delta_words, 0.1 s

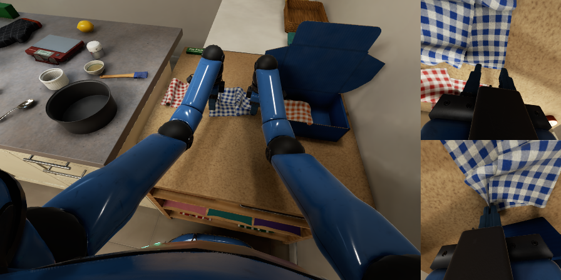R 194 615 571, 0 100 0, 32 0 95, 2. L 11 594 594, 1 100 0, -12 0 -99, 39. Base. Head 7 56. Camera 643, 0 83 56, 100 0 0

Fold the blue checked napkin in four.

R open 3 L down 5 near 2 tipaway 0 B500500500
